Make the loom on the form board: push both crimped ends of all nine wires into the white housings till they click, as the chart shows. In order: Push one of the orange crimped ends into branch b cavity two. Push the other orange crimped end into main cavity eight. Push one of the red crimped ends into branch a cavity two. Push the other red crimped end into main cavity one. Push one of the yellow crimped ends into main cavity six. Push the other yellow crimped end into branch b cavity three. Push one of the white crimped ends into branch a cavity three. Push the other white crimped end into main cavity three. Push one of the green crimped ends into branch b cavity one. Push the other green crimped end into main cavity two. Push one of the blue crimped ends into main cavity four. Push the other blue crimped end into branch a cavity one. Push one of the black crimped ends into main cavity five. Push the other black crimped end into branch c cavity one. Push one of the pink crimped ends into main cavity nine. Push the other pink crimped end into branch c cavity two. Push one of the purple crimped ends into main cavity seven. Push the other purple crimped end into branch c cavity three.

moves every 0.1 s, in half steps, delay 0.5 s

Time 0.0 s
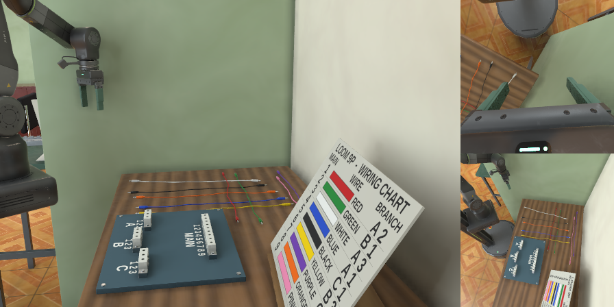C514 R378555626500600500432500573110e332442567

hold
B500497496
B501488486
B501476473
B501465460
B501456449
B501448439
B501442432
B501438428
B500437427
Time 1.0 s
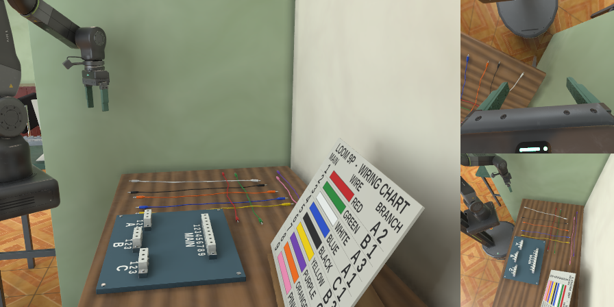C514 R390555615500600500438500578110e340442560

B500438428
B500441431
B501446437
B501453445
B501463456
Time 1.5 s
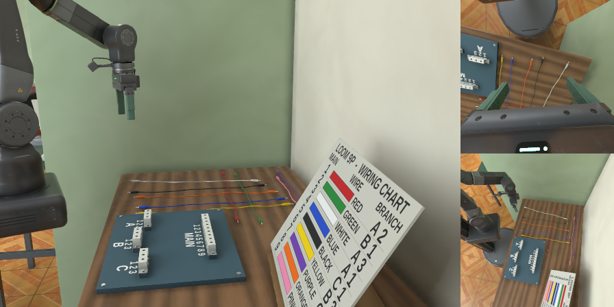C514 R425555570500600500460500592110e362442529

B501473469
B501485482
hold
hold
hold
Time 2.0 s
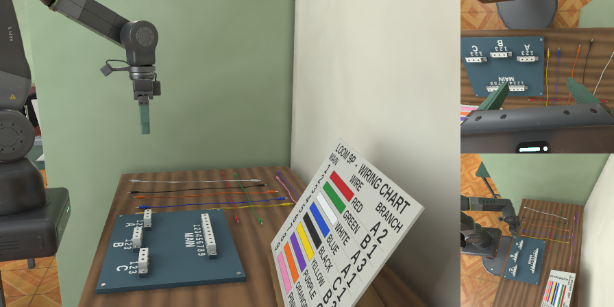C514 R445555523500600500481500598110e374442499

hold
hold
R500502500
R500512500e500514500
R500530500e499530498
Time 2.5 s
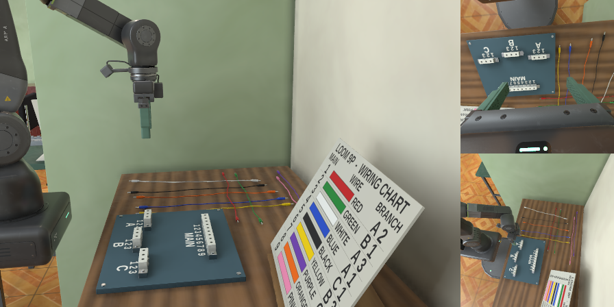C514 R447555518500600500484500599110e376442495

R499544498e500542500
R499550498e505544503
R500550500e505542503
R498544501e503542501
R498538501e497540499
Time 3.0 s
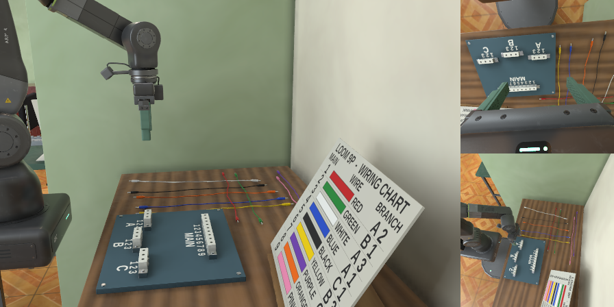C514 R447558518500600500484500599110e376445495

R500536500e497540499
R500530500e494540496
R500516500e492528496
hold
hold
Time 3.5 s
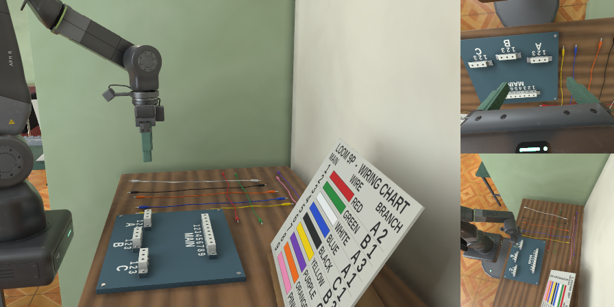C514 R446571518500600500484500599110e377456495

hold
hold
R499500498
E514499
E541497
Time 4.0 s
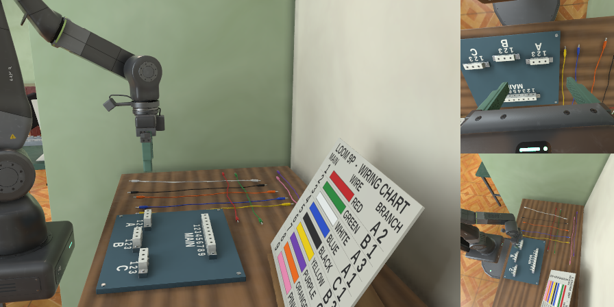C514 R447575518500600500484500599110e375462494

E575495
E604493
E620492
E619492
E601493
E567496
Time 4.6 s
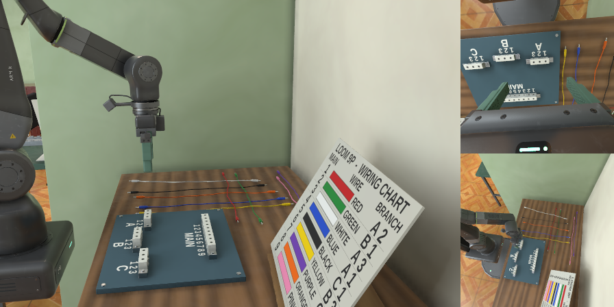C514 R447575518500600500484500599110e376462494

hold
hold
hold
hold
hold
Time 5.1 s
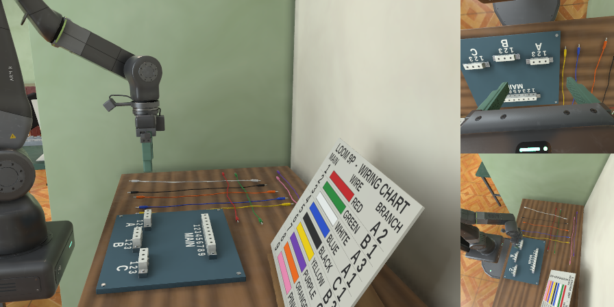C514 R447575518500600500484500599110e376462494

hold
R502486477
R506472452501500498500
R507462430
R507460421
R506470432
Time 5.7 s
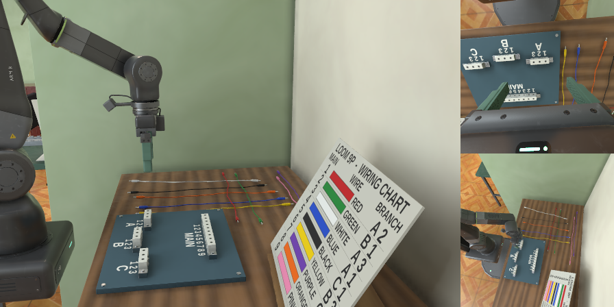C514 R447575518500600500484500599110e376462494

R504480451
R503490475
hold
hold
R500500500499500502500
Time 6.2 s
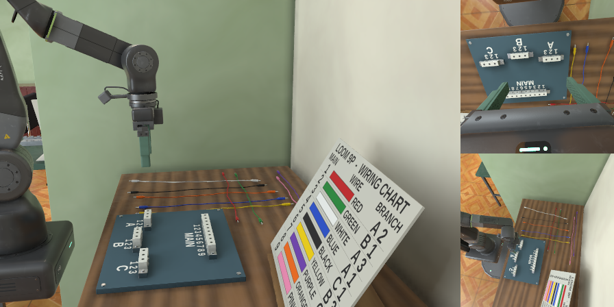C514 R448567502501600501484499599110e368462490

hold
hold
R519510520493476496467
R538522541487450496500
R550528553482440496500
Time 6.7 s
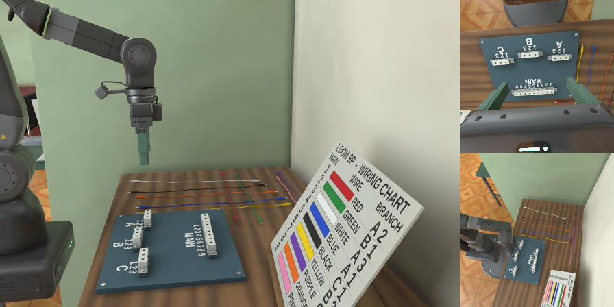C514 R449565497501600500484500599110e368462490

R552528557480438495500
R556530558481436493500
R558530559483434494496
R557528561483434494500
R559524562482436491494
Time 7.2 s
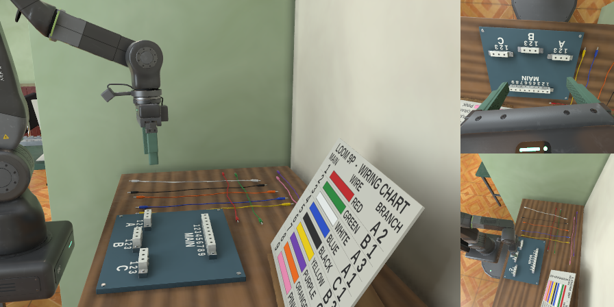C514 R454568503503600494461507592091e377462494

R559522562482436491500
R559520562482434491492
R561518563482434491500
R562518564482436491492
R564518565480436490500
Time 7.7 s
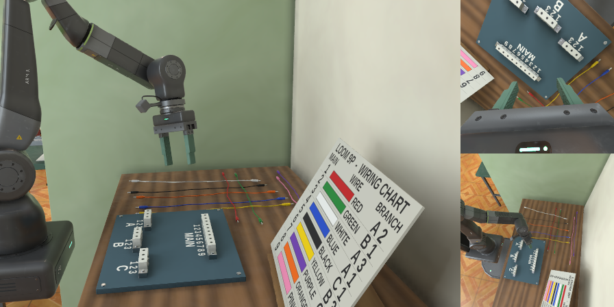C514 R470576520516597481416523550067e393466506

R563520566480436490492
R565518567478436489500
R565518567478436489492
R567518568478436489500
R567518568477438489492
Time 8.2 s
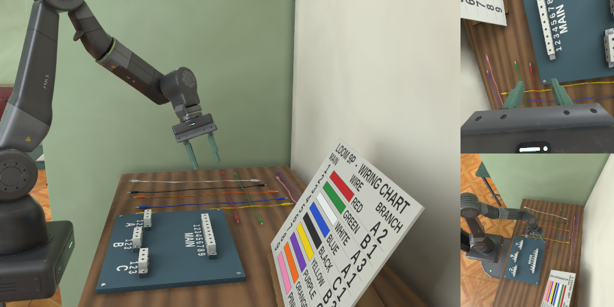C514 R487582538535591480407533487051e404472519

R567520568475438488500
R569520569475438488493
R571528568473438487500
R570540570473440487500
R566558566476448490500
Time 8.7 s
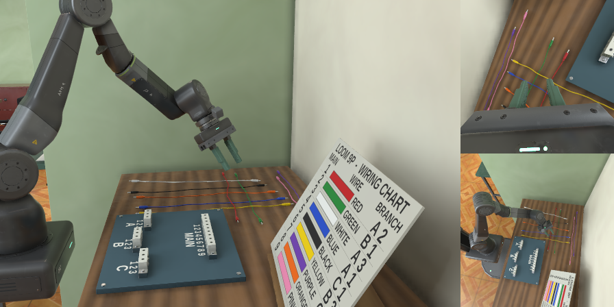C514 R505588557553584488436531430027e416481530

R557570557479456492500
R546564542483468494500
R533548527488478497500
R518524513495488497500
hold
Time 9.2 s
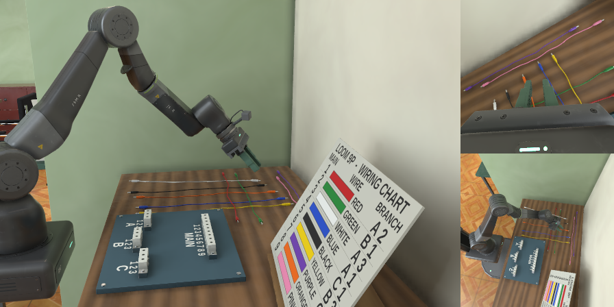C514 R524598577565576501488512401020e430496540

hold
hold
hold
hold
hold
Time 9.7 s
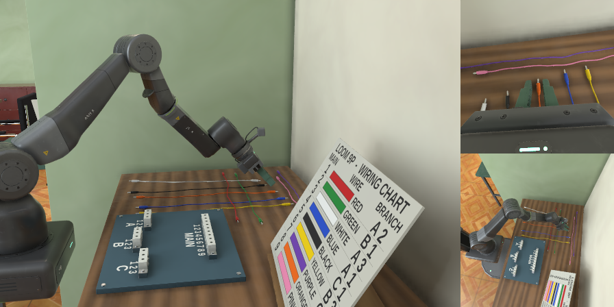C514 R533611587566575507511499401020e438507545

R497496496
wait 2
R499498497
hold
R499504497
R499516497
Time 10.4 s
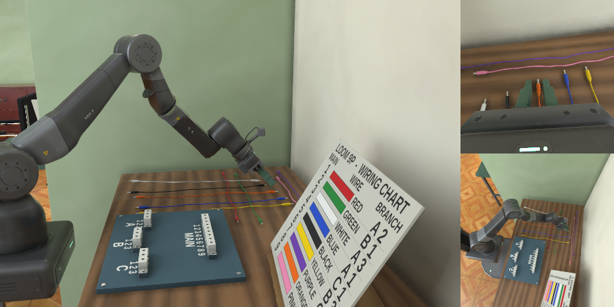C514 R533611586567574507511500401020e438506545

R500524496
R497524496
R497520496
R499514497
R499508497
R498500499
hold
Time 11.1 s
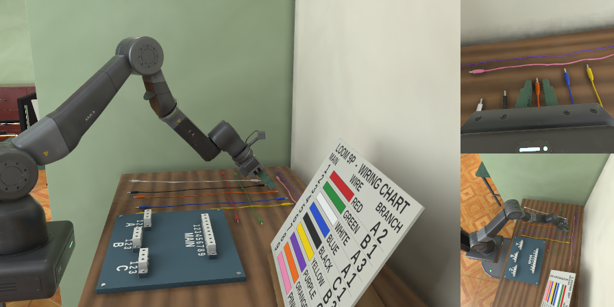C514 R533615586566574507510500401020e440509545

hold
R498498499502500501480
hold
hold
hold
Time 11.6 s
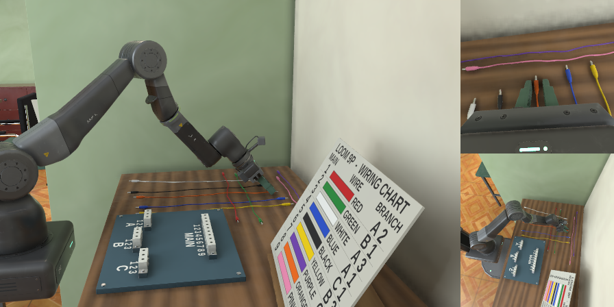C514 R533618586566574507510500401020e441510546

hold
hold
hold
hold
R487472485500502500500
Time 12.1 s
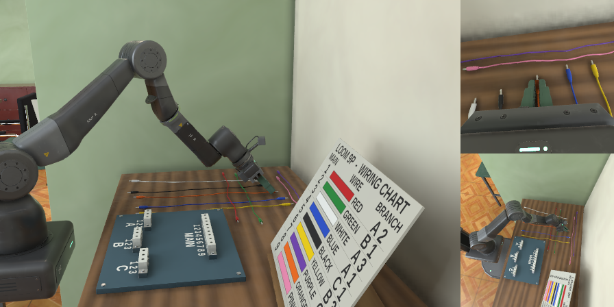C514 R533618586566575507510500401007e441510546

R474446472500506500500
R458434455500512504500
R446436442498516508500
R438438432498520513500
R430440424498522517500
R423444416499524520500
R417450410501526525500
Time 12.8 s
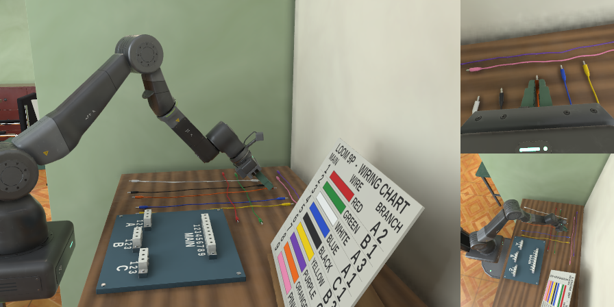C514 R529611582566575505507501400007e435501542

R411468403505528531500
R405488398506528538500
R404500395508530542500
R403504397512530544500
R403506397518532545500
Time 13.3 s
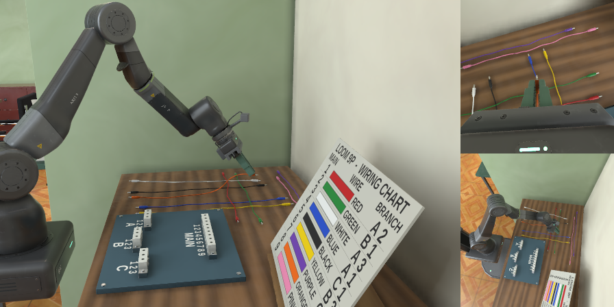C514 R511594562555583493488500401007e419483531

R403506397525536545500
R406506401530538544500
R410506405534540541500
R418504413536544535500
R421504419540546533500
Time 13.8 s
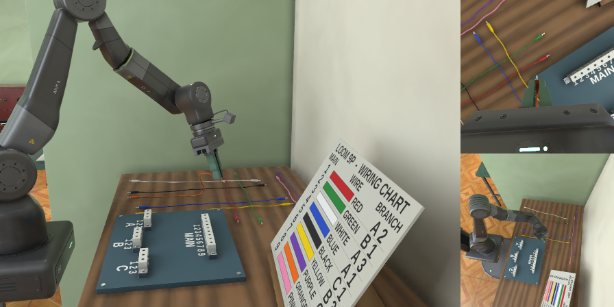C514 R486592535520598492462500408007e409472515

R428504425540546528500
R434504430540548524500
R439504437540550519500
R448508443538550518500
R460518458534542517500
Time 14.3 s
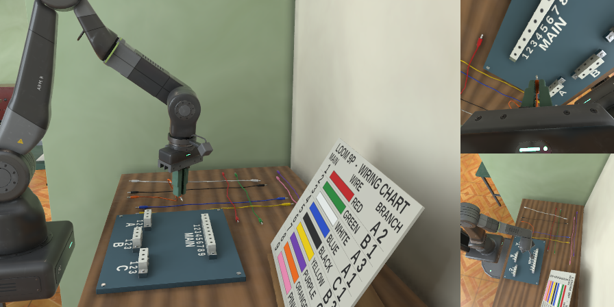C514 R462594509486596523429506430006e407469497

R473528473528530516500
R486536487517518515500
R495538496511508514500
R499524502
R499508502
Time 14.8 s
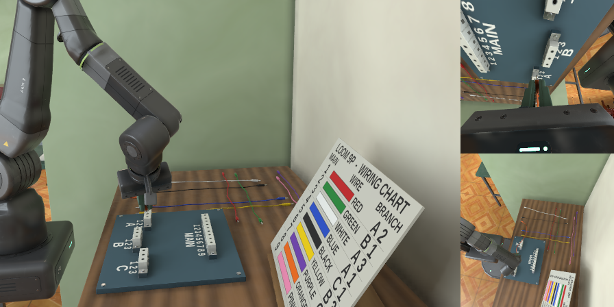C514 R446596492489577563404508473006e411471478

hold
hold
hold
hold
R499500502
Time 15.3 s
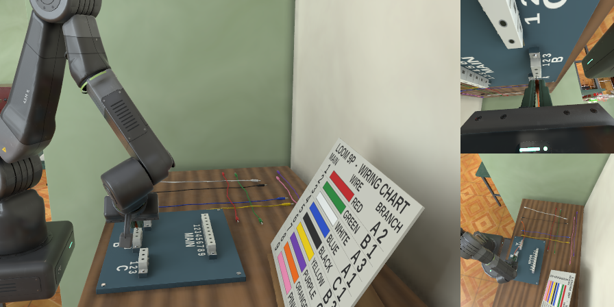C514 R443604489489567573401500485006e422478470

R500500504
hold
hold
hold
hold
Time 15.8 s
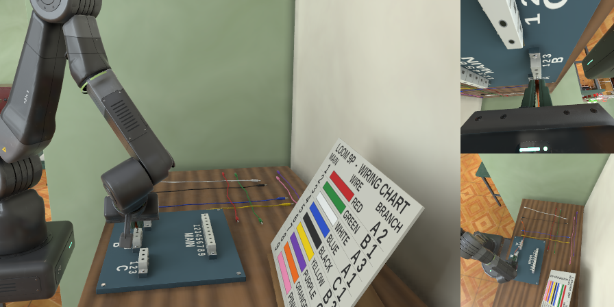C514 R443604489489567573401500485006e422478470

hold
R497500501
R497502501
R496502503
R496504503
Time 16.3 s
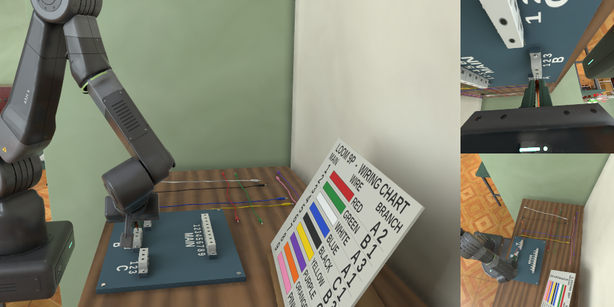C514 R443604490489567573401500485006e422478470

R497508501
R497510501
R497508501
hold
hold
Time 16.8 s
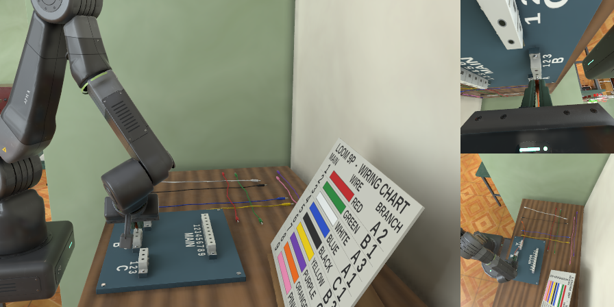C514 R443604490489567573401500485006e422478470

hold
R497500501499500502513
hold
hold
hold
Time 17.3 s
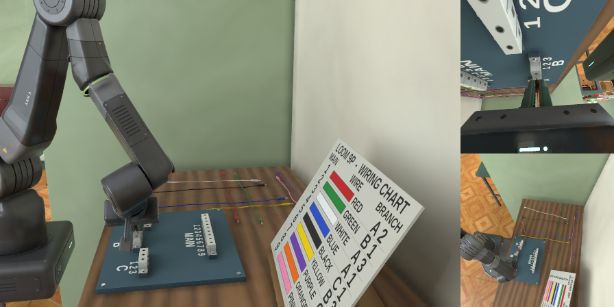C514 R443606490489567573401501485006e423479469

R499494502
R499492502
hold
hold
R500498500500500500481
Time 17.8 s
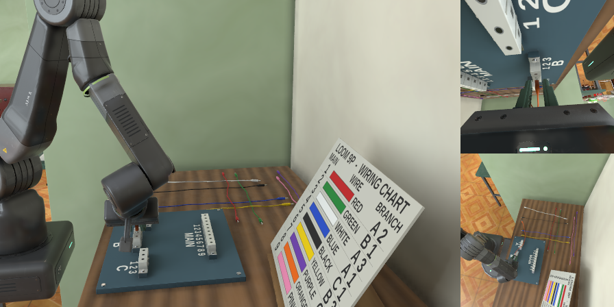C514 R443606490489567573401500485019e424479469

hold
hold
R497500501
hold
hold
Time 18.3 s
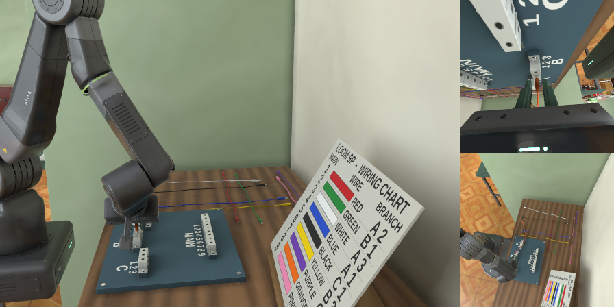C514 R443605490489567573401500485019e423478470

R497506501
R497514501
R497518501
R497522501
hold
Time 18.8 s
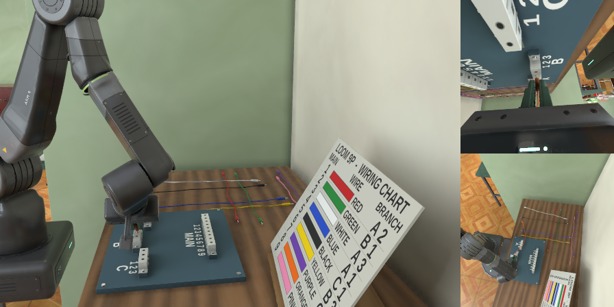C514 R443605490489567573401500485007e423478470

R496512503496500500512
R498506504
R498500504
hold
hold
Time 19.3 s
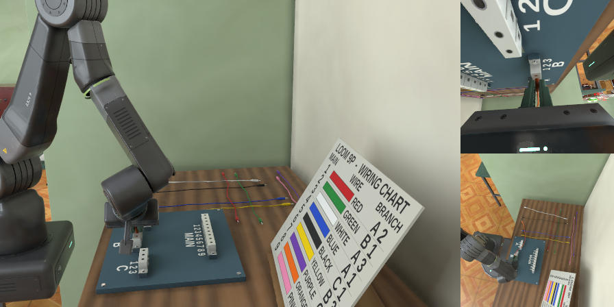C514 R443607490489566574401500485007e425480468

R497498501
hold
hold
hold
R501476485497516501500
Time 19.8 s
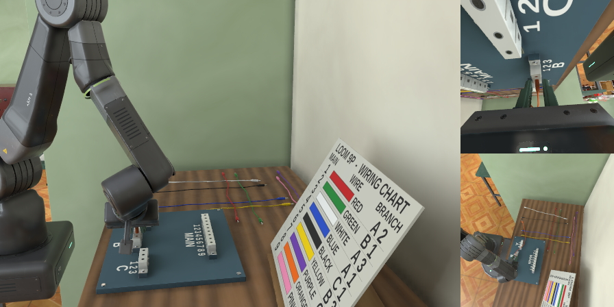C514 R443607490489567573401500485019e425480469

R502454472494532504500
R496444485495538511500
R493446510497540521500
R491454531499542530500
R488462548502542537500
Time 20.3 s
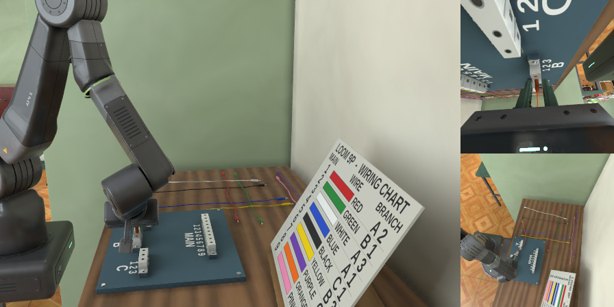C514 R443607490490568573401499487019e421478469

R484474561505540545500
R481486571506536552500
R482496578504532555500
R481502580503530557500
R480504582502528559500
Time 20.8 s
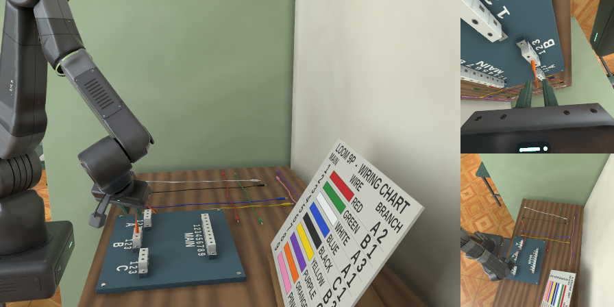C514 R442593491505570571405481525019e403468477

R479504583498528559500
R479504583495526560500
R478504585493526559500
R480504586490526557500
R480504586485526557500
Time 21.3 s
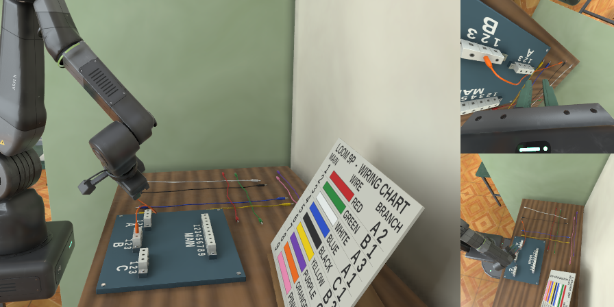C514 R437591511493568573439439550019e402467486

R480502586483526558500
R478504585479526557500
R480504586478526554500
R480506586476528553500
R480516582475528552500
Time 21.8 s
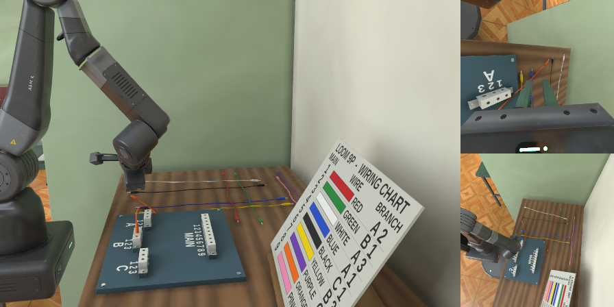C514 R431592534474564572493424565019e407469497

R481530575473526551500
R485550568471522550500
R487566558470520548500
R490564544474516539500
R492550530482512527500
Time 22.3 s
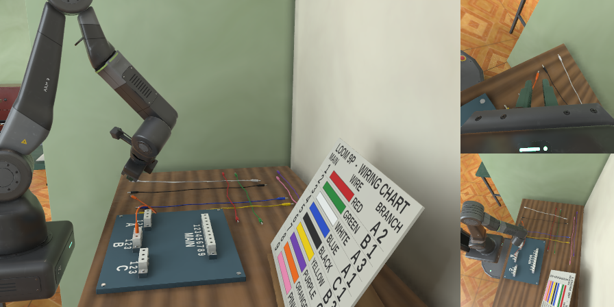C514 R426594558459561567546450574019e412473512

R496526513491506514500
hold
R498498499
hold
R499502497
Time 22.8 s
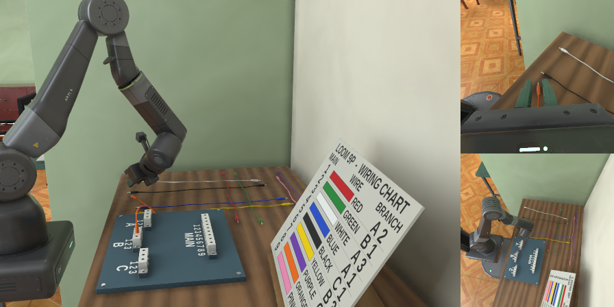C514 R422608574445558560571495570019e426486529

R499510497
R499520497500502500500
R498526499
R498524499
R499516497
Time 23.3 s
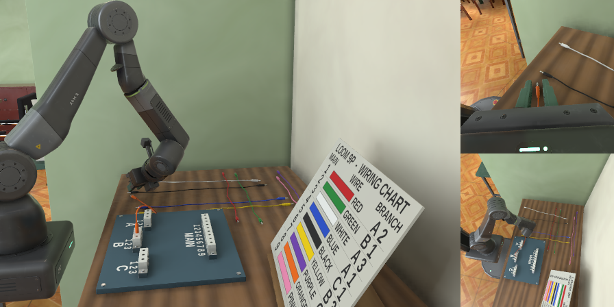C514 R422611576444557560573500569019e427488530

R499510497
hold
R498500499
R498500499499500497481
hold
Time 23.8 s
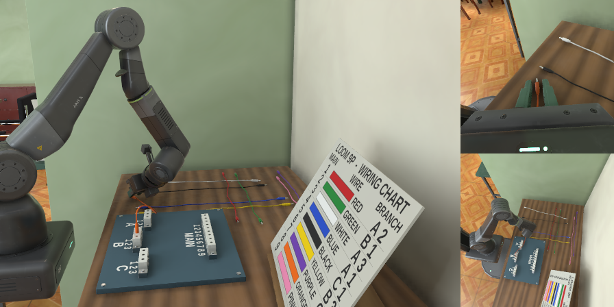C514 R422616576444557560573500568019e431492533

R498500499500500500500
hold
hold
hold
hold
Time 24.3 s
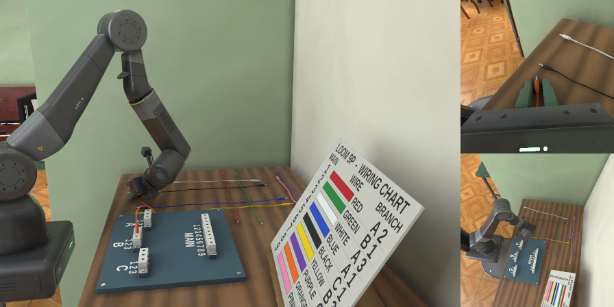C514 R422617575445558560573499568019e431492533

hold
R509474486498502495500
R519446469496504489500
R526430455493502483500
R534426448487502480500
R540422441483502476500
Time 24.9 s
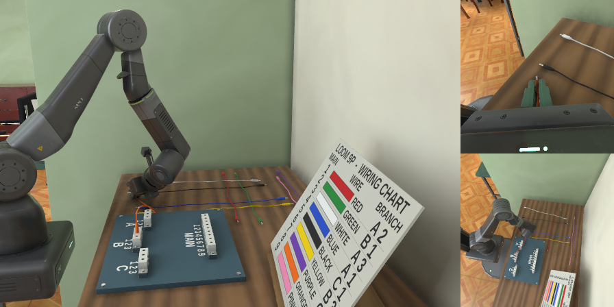C514 R422617575444557560573500568007e431492533

R542418436478504472500
R547414432475506470500
R550412429474510467500
R556412423471514464500
R559414415469520463500
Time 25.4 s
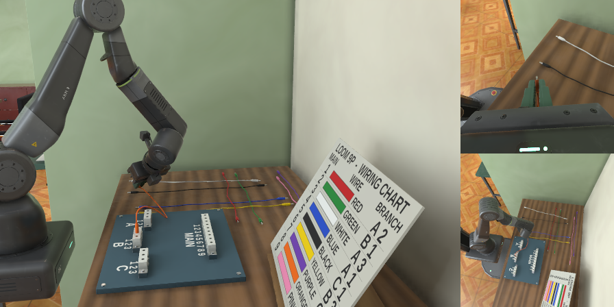C514 R429602565454569557575495566007e413475517

R564414411467526462500
R566416405467530462500
R569416404470534461500
R571422404469538463500
R576444395465542467500
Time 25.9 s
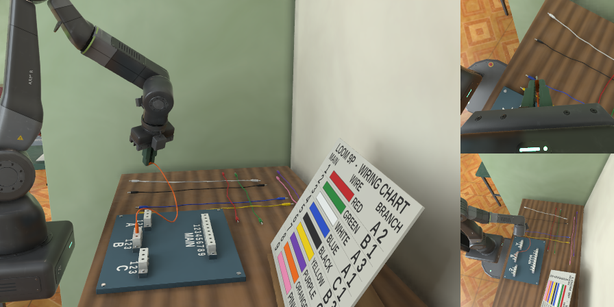C514 R443578545484590540578487561007e383463499

R581470388460544472500
R585500386458544477500
R584524387457544483500
R579544392459540489500
R570562403461532494500
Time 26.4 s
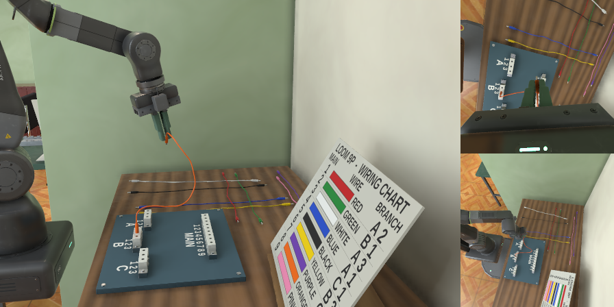C514 R461556519524596511587474541007e367462489

R545592435466518506500
R521616470476508517500
R507622490482502523500
R501614498486500524500
R497594501492498521500
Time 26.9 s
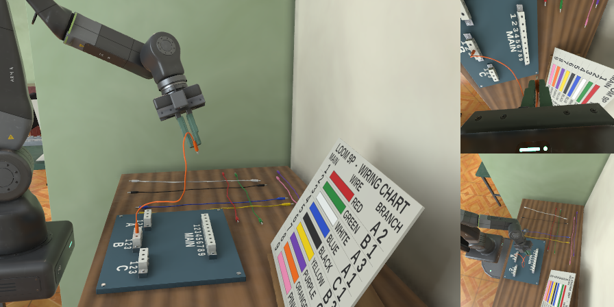C514 R483561489533587464594470516007e390464498

R496576500494498517500
R496558498496500513500
R498544499497500510500
R498524499
hold
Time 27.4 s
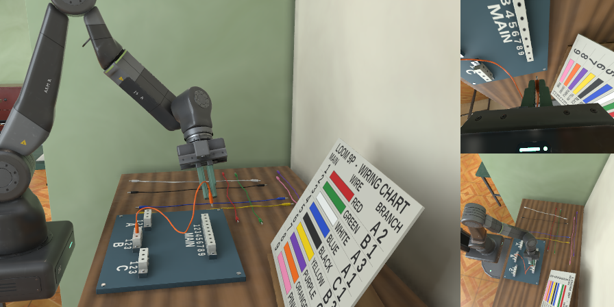C514 R488591483516582445598490514007e420476508

hold
hold
R498500499
R497502501
R497502501
